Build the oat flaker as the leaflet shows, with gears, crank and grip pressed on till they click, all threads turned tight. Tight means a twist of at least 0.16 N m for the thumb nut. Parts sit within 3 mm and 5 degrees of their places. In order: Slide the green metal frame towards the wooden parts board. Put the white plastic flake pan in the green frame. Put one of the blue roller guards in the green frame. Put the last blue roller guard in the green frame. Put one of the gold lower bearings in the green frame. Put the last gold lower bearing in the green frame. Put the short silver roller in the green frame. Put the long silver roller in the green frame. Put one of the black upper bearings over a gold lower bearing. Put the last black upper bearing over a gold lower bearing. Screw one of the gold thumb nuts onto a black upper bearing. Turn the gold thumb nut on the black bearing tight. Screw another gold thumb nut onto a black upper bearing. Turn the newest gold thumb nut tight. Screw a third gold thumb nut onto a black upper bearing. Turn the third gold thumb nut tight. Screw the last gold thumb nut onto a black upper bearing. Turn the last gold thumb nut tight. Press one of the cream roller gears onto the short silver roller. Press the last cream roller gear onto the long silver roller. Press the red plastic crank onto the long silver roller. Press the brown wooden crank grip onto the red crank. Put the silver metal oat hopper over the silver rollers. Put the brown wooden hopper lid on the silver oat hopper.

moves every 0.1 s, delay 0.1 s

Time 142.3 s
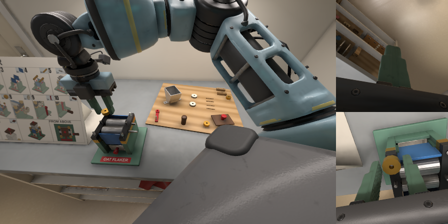C544 R452565318500600501599500512032e528506329 L394536216500600500411500455000e392518147 E458544

R500500500500444500500
R500501500500444500500
R500501500500444500500
R500500500500445500500
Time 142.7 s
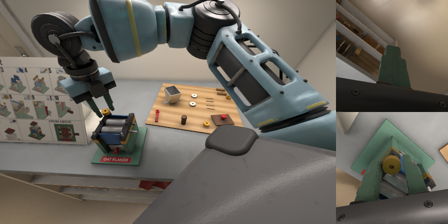C544 R452565318500600500556500583032e527511331 L394536216500600500411500455000e392518147 E458544

R500500500500444500500e499507503
R500500500500444500500
R500500500500444500500
R500501500500445499500
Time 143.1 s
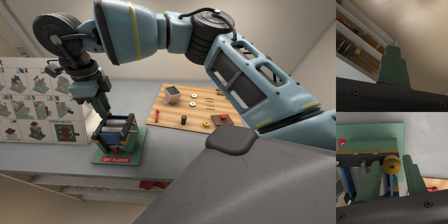C544 R451566318500600500475500597032e527515333 L394536216500600500411500455000e392518147 E458544

R500500500500444499500
R500500500500444500500e499504501
R500500500500445500500
R500500500500444500500
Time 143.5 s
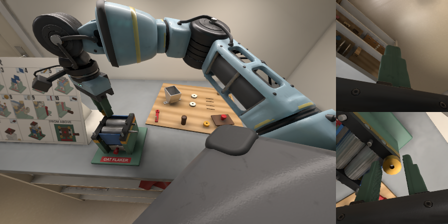C544 R452565318500600500411500546032e527518334 L394536216500600500411500455000e392518147 E458544

R500500500500443500500
R500500500500444500500
R500500500500445500500
R500500500500444500500e500504501
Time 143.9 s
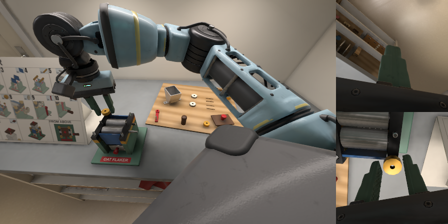C544 R452565318500600500407500463032e526522334 L394536216500600500411500455000e392518147 E458544

R500501500500444499500
R500500500500444499500
R500500500500457500468
R500500500500480500500
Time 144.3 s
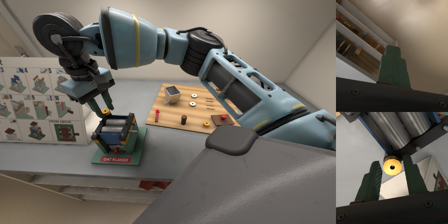C544 R452565318500600500465500406029e525524335 L394536216500600500411500455000e392518147 E458544

hold
hold
R500500500500513500500
R500500500500535500500
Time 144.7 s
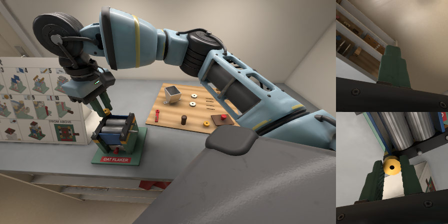C544 R451565318500600500472500404024e525525335 L394536216500600500411500455000e392518147 E458544

R500500501500551500500e502493499
R501500501500555500500
R501500501501556500500
R500500501500556500500e501491498
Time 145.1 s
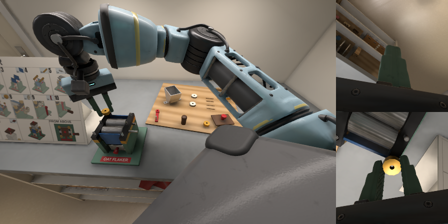C544 R452565318500600500414500449024e526523335 L394536216500600500411500455000e392518147 E458544

R500500501500556500500
R501500501501556500500
R501500501501556500500
R501500501500556500500
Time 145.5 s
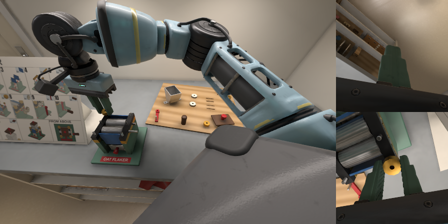C544 R452565318500600500405500531024e526519334 L394536216500600500411500455000e392517147 E458544

R501500501500556500500e502491498
R501500501500556500500
R501500501501556500500
R501500500500556500500e501488496
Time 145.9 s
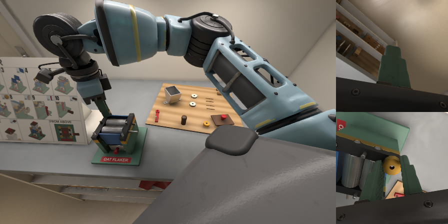C544 R451566318500600500461500592024e527517333 L394536216500600500411500455000e392518147 E458544

R501500500500556500500
R501500500500556500500
R501500500500556500500
R501500500500556500500
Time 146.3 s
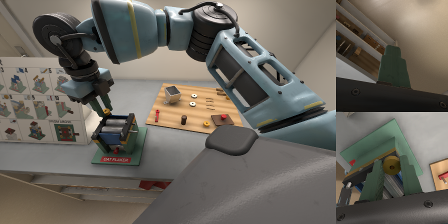C544 R451566318500600500543500590024e527512332 L394536216500600500411500455000e392518147 E458544

R501500500500556500500e500487494
R501499500500555500500
R500499500500555500500
R500499500500556500500
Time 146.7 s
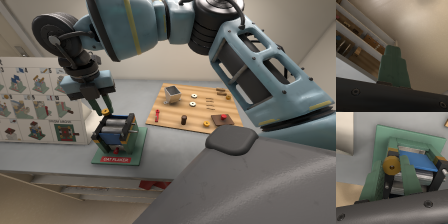C544 R452566318500600500596500527024e528508330 L394536216500600500411500455000e392518147 E458544

R500499500500557500500
R500499500500556500500e500486492
R500499500500556501500
R500499500500556501500
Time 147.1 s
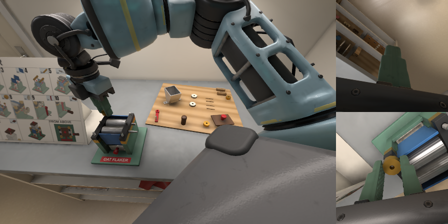C544 R451566318500600500584500445024e527503327 L394536216500600500411500455000e392518147 E458544

R500499500500543500500
R500499500500520500500
hold
hold
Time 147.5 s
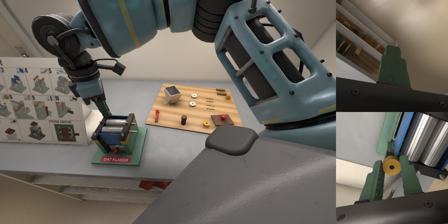C544 R452566318500600500547500412024e527499325 L394536216500600500411500455000e392518147 E458544

R500499500500500500510
R500499500500500500508
hold
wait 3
R500500500500496500500
